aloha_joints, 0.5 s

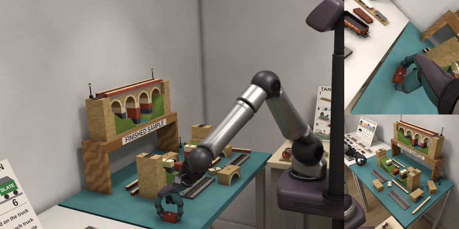R joints -59 37 2 86 -48 48 93, 428 446 20, 0 0 -100, 100 -5 0, 46, tips 15 16 124, 24 77 125, 6 77 125, -10 40 64, -21 39 58. Torso joints 530. Camera -161 1477 643, 46 -86 -23, -88 -46 -6
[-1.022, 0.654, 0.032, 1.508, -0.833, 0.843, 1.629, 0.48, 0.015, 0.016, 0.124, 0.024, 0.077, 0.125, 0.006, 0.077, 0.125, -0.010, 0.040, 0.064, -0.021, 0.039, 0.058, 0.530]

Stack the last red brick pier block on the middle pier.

[-0.999, 0.533, 0.033, 1.611, -0.820, 0.841, 1.595, 0.32, 0.016, 0.031, 0.122, 0.023, 0.069, 0.124, 0.006, 0.069, 0.123, -0.010, 0.040, 0.059, -0.021, 0.040, 0.053, 0.530]
